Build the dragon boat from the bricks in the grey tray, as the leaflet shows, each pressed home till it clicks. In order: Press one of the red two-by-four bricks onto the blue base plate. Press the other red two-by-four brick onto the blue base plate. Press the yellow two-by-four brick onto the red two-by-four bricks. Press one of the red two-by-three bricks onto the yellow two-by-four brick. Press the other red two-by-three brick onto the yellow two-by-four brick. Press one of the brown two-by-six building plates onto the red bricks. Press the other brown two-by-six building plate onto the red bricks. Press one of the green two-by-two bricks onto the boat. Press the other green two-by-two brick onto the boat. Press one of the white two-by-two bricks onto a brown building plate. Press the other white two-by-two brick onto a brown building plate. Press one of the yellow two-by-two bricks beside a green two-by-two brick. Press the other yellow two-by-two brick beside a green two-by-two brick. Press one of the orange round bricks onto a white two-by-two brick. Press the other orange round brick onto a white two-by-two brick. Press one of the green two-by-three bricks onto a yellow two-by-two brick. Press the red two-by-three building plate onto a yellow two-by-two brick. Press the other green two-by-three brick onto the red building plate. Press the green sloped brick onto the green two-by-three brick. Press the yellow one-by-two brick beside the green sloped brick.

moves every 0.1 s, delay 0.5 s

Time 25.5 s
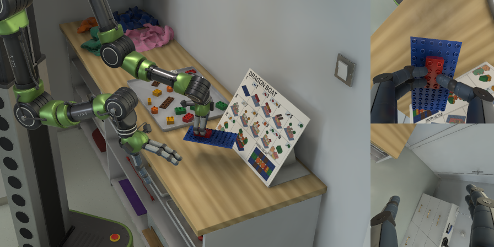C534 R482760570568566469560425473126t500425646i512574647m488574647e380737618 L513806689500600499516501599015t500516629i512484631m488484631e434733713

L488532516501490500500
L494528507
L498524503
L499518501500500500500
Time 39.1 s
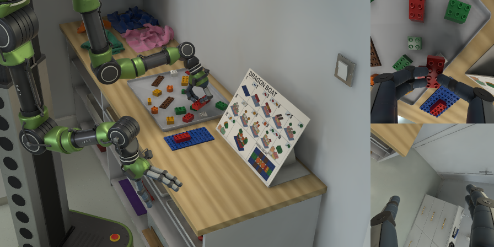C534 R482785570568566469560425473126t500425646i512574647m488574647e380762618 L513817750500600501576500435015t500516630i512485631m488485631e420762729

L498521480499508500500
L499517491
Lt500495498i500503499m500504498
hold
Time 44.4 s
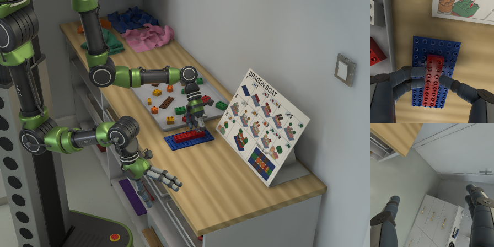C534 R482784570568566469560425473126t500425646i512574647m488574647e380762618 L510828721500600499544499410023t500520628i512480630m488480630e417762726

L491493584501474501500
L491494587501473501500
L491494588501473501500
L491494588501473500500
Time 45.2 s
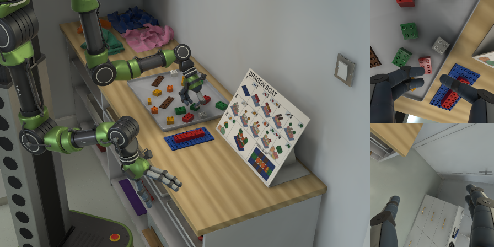C534 R482785570568566469560425473126t500425646i512574647m488574647e380762618 L507818758500600499575499434026t500522629i512479630m488479631e418762730

L491493588501479500500
L491494587501480501500
L491495583501482501500
L492500572501485500500
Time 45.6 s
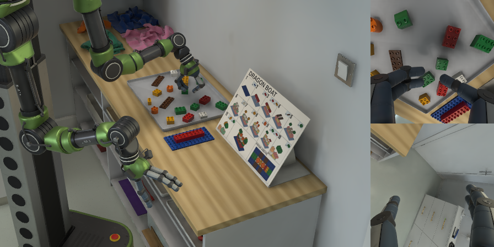C534 R482785570568566469560425473126t500425646i512574647m488574647e380762618 L505817782501600499589499455026t500522629i512479630m488479631e422761736

L493507558501489500500
L495514538
L497518521501497500500
L498515508
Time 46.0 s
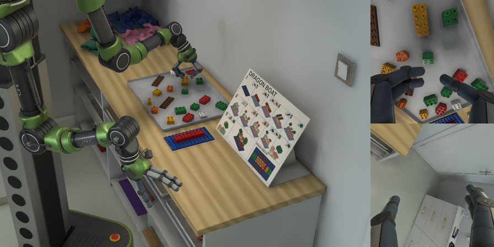C534 R482785570568566469561425473126t500425646i512574647m488574647e380762618 L502815811501600499598499478026t500522629i512479630m488479631e429757749

hold
hold
hold
hold
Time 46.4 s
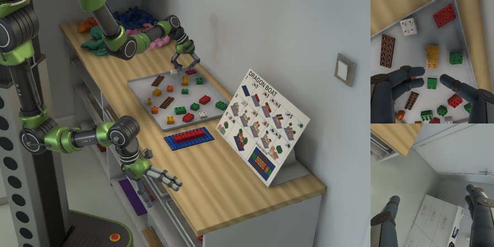C534 R482784570568566469561425473126t500425646i512574647m488574647e380762618 L500817832500600499600500492026t500522629i512479630m488479631e434751762

hold
L499505499
L499511499500499500500
L499519499
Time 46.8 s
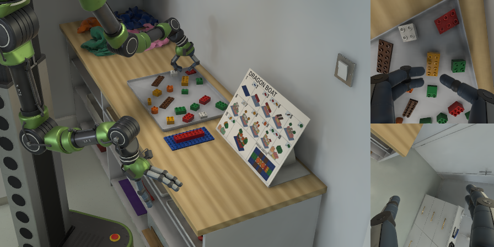C534 R482785570568566469561425473126t500425646i512574647m488574647e380762618 L500821834500600499600500493026t500522629i512479630m488479631e435750764

L499525499
L499525499
L499521499
L499513499
hold
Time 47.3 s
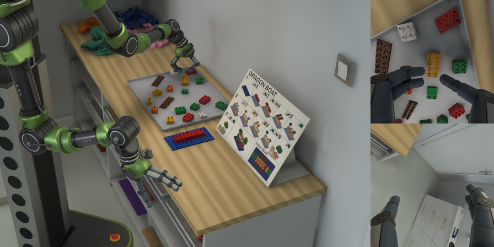C534 R482785570568566469561425473126t500425646i512574647m488574647e380762618 L499824834500600499600500494026t500522629i512479630m488479631e435750765

hold
hold
hold
Lt500495500i500505500m500505500
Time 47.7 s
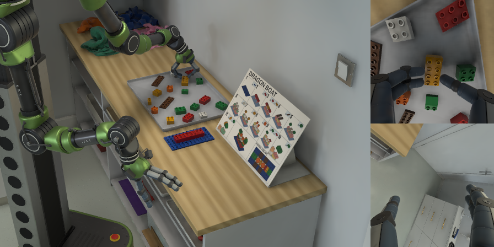C534 R482785570568566469561425473126t500425646i512574647m488574647e380762618 L500831834500600499600500494026t500522629i512479630m488479631e436749766

L499499500
Lt500495500i500505500m500505500
L499498500t500495500i500505500m500505500
Lt500499500i500501500m500501500
Lt500497498i500502499m500502499
Lt500494497i500504498m500504498
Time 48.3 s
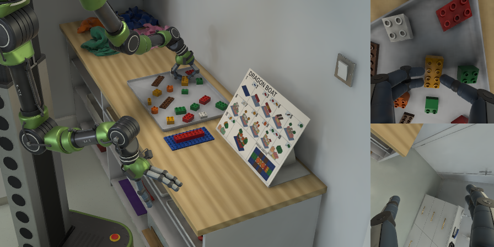C534 R482785570568566469561425473126t500425646i512574647m488574647e380762618 L499832833500600500600500494022t500520630i512481630m488481631e437748766

Lt500495498
Lt500496499i500503499
Lt500496498
hold
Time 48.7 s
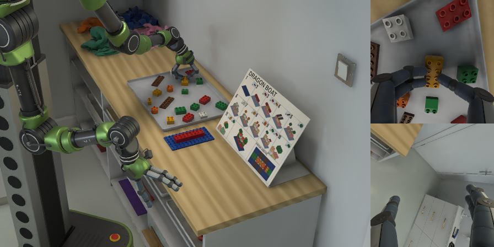C534 R482785570568566469561425473126t500425646i512574647m488574647e380762618 L499832834500600500600500494015t500516630i512484631m488484631e437748767

hold
hold
Lt500495497i500504498
L499499499
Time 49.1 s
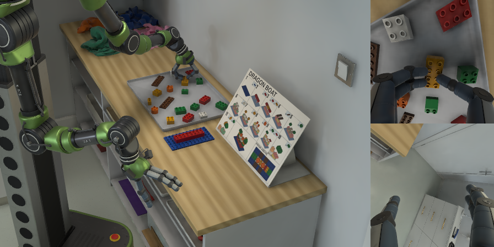C534 R482785570568566469561425473126t500425646i512574647m488574647e380762618 L499832834500600500600500494015t500516630i512484631m488484631e437748767

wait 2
L499487498m500505498
L499476496
L499466488500502500500
L499464475500504500500
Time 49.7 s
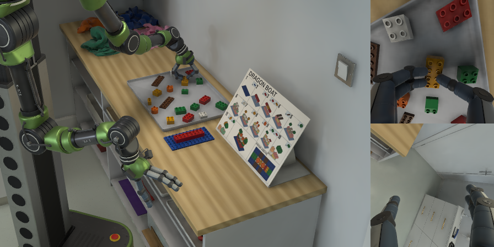C534 R482785570568566469561425473126t500425646i512574647m488574647e380762618 L499832834500600499600500494015t500516629i512484631m488484631e437748767

L500470455500508500500t500494497i500505498
L501478437500511500500
L501486422500514500500
L501490413500517500500
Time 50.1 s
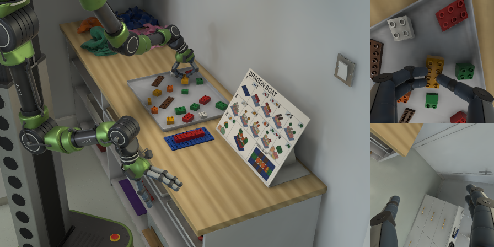C534 R482785570568566469561425473126t500425646i512574647m488574647e380762618 L499828833500600500600500494015t500516629i512484631m488484631e436749765

L501492409499519500500
L501492408499521500500
L501493407499523500500
L501493407499525500500
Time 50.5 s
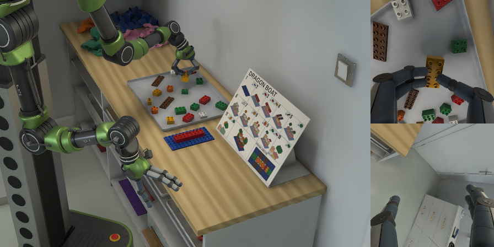C534 R482785570568566469561425473126t500425646i512574647m488574647e380762618 L500818815500600500599500483015t500516629i512485631m488484631e429757751

L501494407499526500500
L501493407499527499500
L502493407499528499500
L501493407499529500500
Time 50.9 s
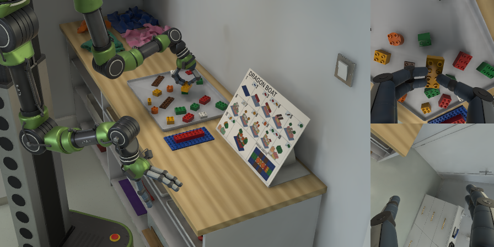C534 R482785570568566469561425473126t500425646i512574647m488574647e380762618 L501816786500600500592500462015t500516629i512485631m488484631e421761735

L502494409499529500500
L501496412499528500500
L501501424498525500500
L501507438498520500500
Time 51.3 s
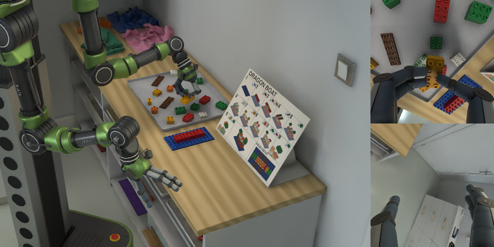C534 R482785570568566469561425473126t500425646i512574647m488574647e380762618 L502814757500600501577500437015t500516629i512485631m488484631e412762727

L501515459498514500500
L501520476
L500517489
hold
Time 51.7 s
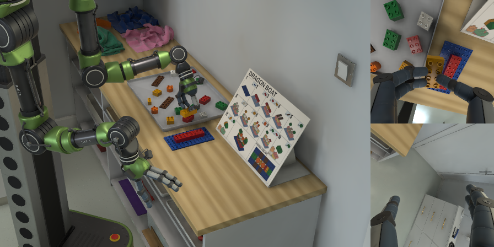C534 R482785570568566469561425473126t500425646i512574647m488574647e380762618 L503812728500600501554501416015t500516629i512485631m488484631e409762725

hold
hold
hold
hold
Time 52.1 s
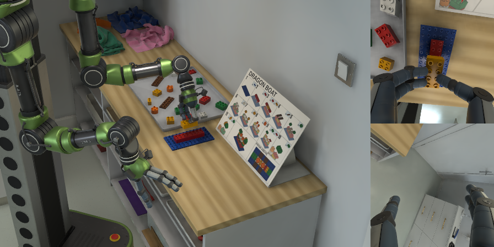C534 R482785570568566469561425473126t500425646i512574647m488574647e380762618 L503817718500600500544500410015t500516629i512485631m488484631e410762725

hold
L499500501
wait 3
L499505501
L499511502500501500500
L499514502
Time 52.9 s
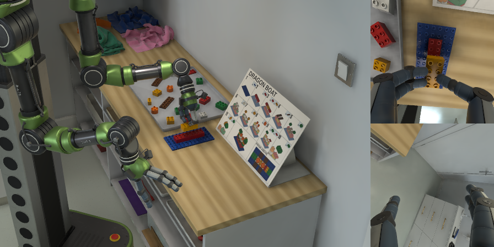C534 R482785570568566469560425473126t500425646i512574647m488574647e380762618 L503819718500600499544499410015t500516629i512485631m488484631e410762725

L500513501
L500510500
L499506500
hold
hold
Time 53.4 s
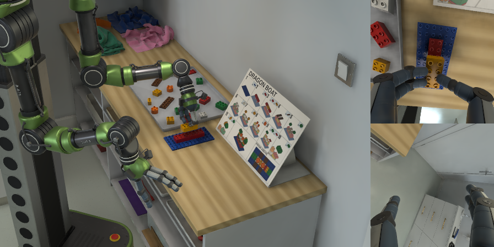C534 R482785570568566469560425473126t500425646i512574647m488574647e380762618 L503821718500600499543499410015t500516629i512485631m488484631e410762725

hold
hold
hold
L499501500
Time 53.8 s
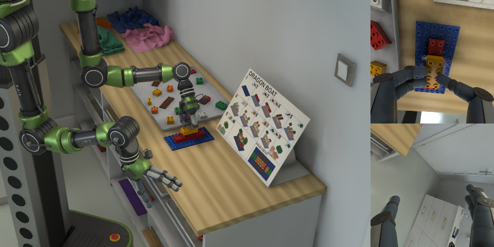C534 R482785570568566469561425473126t500425646i512574647m488574647e380762618 L504824718500600499543499410015t500516629i512485631m488484631e410762725

L499503499
L499504499500499499500
L499504499
L499503500
L499504500500500500500
L498509501500500501500
